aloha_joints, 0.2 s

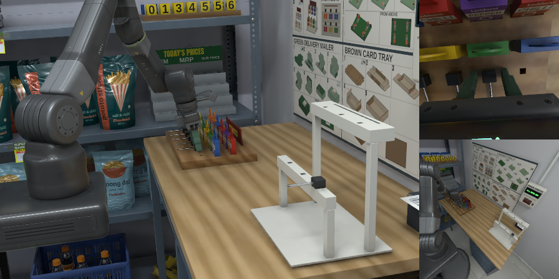R joints -49 49 91 -14 34 61, 470 336 42, 17 0 -98, -1 -100 0, 42. Torso joints 525. Base. Camera 200 -1248 504, 19 95 -27, 98 -21 -6
[-0.863, 0.861, 1.595, -0.245, 0.585, 1.066, 0.38, 0.525, 0.000, 0.000, 0.000]

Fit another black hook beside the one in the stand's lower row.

[-0.863, 0.862, 1.593, -0.245, 0.588, 1.065, 0.02, 0.525, 0.000, 0.000, 0.000]
